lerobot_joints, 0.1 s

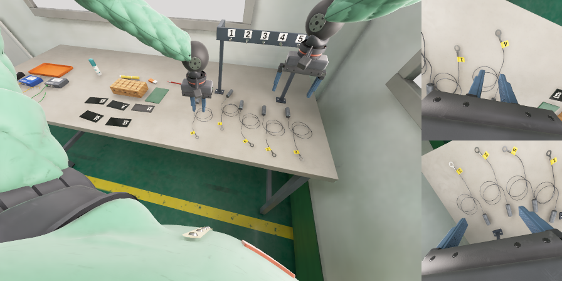R joints 139 21 -143 114 129 -52 57, 688 -88 191, 0 0 -100, 0 100 0, 110. L joints -44 136 33 130 103 -55 78, 586 243 93, 0 0 -100, -21 98 0, 30. Torso joints 591. Camera 132 28 522, 57 20 -79, 34 -94 0
{"right_j1.pos": 139.2, "right_j2.pos": 21.2, "right_j3.pos": -142.7, "right_j4.pos": 113.6, "right_j5.pos": 129.0, "right_j6.pos": -52.5, "right_j7.pos": 56.7, "right_grip.pos": 100, "left_j1.pos": -44.4, "left_j2.pos": 136.3, "left_j3.pos": 32.8, "left_j4.pos": 130.2, "left_j5.pos": 102.5, "left_j6.pos": -54.7, "left_j7.pos": 78.5, "left_grip.pos": 27, "t1.pos": 590.8}

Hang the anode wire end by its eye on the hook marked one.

{"right_j1.pos": 139.2, "right_j2.pos": 21.3, "right_j3.pos": -142.7, "right_j4.pos": 113.6, "right_j5.pos": 129.0, "right_j6.pos": -52.5, "right_j7.pos": 56.6, "right_grip.pos": 100, "left_j1.pos": -50.0, "left_j2.pos": 140.1, "left_j3.pos": 38.6, "left_j4.pos": 129.9, "left_j5.pos": 100.5, "left_j6.pos": -54.3, "left_j7.pos": 88.0, "left_grip.pos": 27, "t1.pos": 590.7}
